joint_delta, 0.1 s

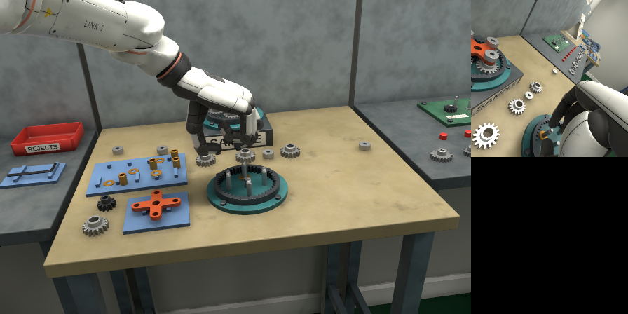R joints 14 20 90 -61 69 63, 650 -272 915, 0 -4 -100, 22 -97 4, 11, tips 24 44 155, 25 89 157, 9 62 105, -14 57 94, -31 56 85. Torso joints 363. Base. Camera -70 -291 1289, 88 1 -47, -2 -100 -6

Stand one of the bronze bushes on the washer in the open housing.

R460500504507492500499t500501500i500499500m500500500r500500500l500500500 B500500500
